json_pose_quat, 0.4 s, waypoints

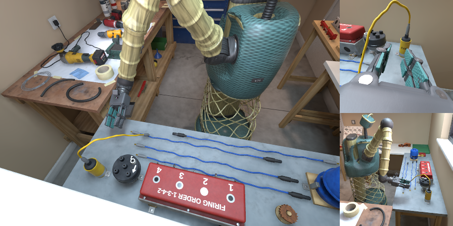R 462 -740 962, 95 -15 -27, -21 -96 -21, 36. Base. Camera 868 -440 1536, -61 -6 -79, 1 100 -8
{"arm": {"position": [0.462, -0.740, 0.962], "rotation": [0.020, -0.781, 0.148, -0.606], "gripper": 0.036}, "base": [0.000, 0.000, 0.000]}

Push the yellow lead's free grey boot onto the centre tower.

{"arm": {"position": [0.401, -0.638, 0.904], "rotation": [0.127, -0.840, 0.121, -0.513]}}
